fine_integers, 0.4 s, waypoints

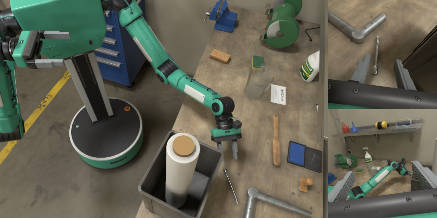R 456 -27 551, 33 94 -7, 95 -32 3, 110. L 833 415 126, 76 -20 -62, -25 -97 1, 46. Camera 1084 18 1046, -51 23 -83, 41 91 0
45573,-2725,55104,-15029,-11014,-14246,11000,83282,41505,12627,27063,-3356,13130,4591

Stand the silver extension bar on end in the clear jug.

45530,-2774,55114,-15014,-11017,-14262,11000,85505,41731,1088,27375,-2441,13484,4591
